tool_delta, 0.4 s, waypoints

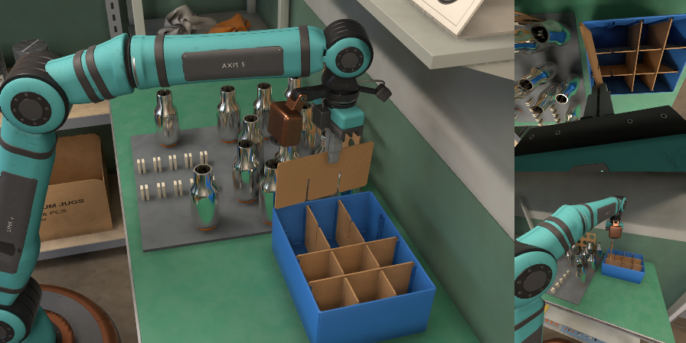R 146 681 985, -4 100 -1, 41 1 -91, 2. Base. Camera 937, 0 59 81, 100 0 0

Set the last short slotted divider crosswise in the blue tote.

R511542520500499518498 B500500500
